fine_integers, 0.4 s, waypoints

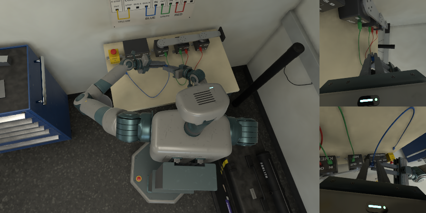R 594 52 125, 52 65 -56, -54 75 38, 28. L 613 77 130, 29 -89 -36, 21 -31 93, 12. Base. Camera -160 185 1395, 35 -7 -93, 2 -100 8
59430,5207,12457,-4779,22225,7666,2793,61301,7673,12958,19003,4073,1406,1192,0,0,0

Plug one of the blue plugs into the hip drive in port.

59432,5220,12386,-4773,22222,7660,0,61287,7668,12960,19050,4093,1416,0,14,-9,4
